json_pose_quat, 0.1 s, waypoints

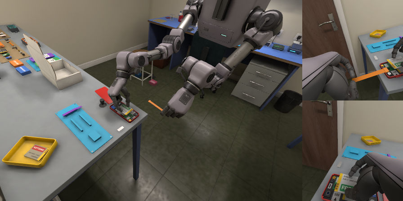R 718 30 45, -11 41 -90, 99 11 -7, 17, tips 14 24 124, 22 68 126, 5 45 62, -12 43 56, -28 40 51. L 607 195 89, 15 -34 -93, -91 -41 0, 1, tips 16 -36 108, 22 -57 110, 5 -46 62, -12 -43 56, -28 -41 51. Base. Camera 928 467 521, -49 -56 -67, -80 60 8
{"right": {"position": [0.718, 0.030, 0.045], "rotation": [0.183, -0.655, -0.723, -0.120], "gripper": 0.017, "thumb": [0.014, 0.024, 0.124], "index": [0.022, 0.068, 0.126], "middle": [0.005, 0.045, 0.062], "ring": [-0.012, 0.043, 0.056], "little": [-0.028, 0.040, 0.051]}, "left": {"position": [0.607, 0.195, 0.089], "rotation": [0.102, 0.826, -0.532, 0.158], "gripper": 0.001, "thumb": [0.016, -0.036, 0.108], "index": [0.022, -0.057, 0.110], "middle": [0.005, -0.046, 0.062], "ring": [-0.012, -0.043, 0.056], "little": [-0.028, -0.041, 0.051]}, "base": [0.000, 0.000, 0.000]}

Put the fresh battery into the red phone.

{"right": {"position": [0.723, 0.030, 0.048], "rotation": [0.182, -0.655, -0.724, -0.120], "gripper": 0.001, "thumb": [0.016, 0.037, 0.121], "index": [0.021, 0.055, 0.122], "middle": [0.005, 0.045, 0.063], "little": [-0.027, 0.039, 0.051]}, "left": {"position": [0.611, 0.195, 0.091], "rotation": [0.101, 0.825, -0.532, 0.159], "gripper": 0.000, "thumb": [0.017, -0.041, 0.106], "index": [0.021, -0.051, 0.106], "ring": [-0.012, -0.044, 0.055], "little": [-0.027, -0.040, 0.051]}, "base": [-0.017, 0.000, -0.004]}
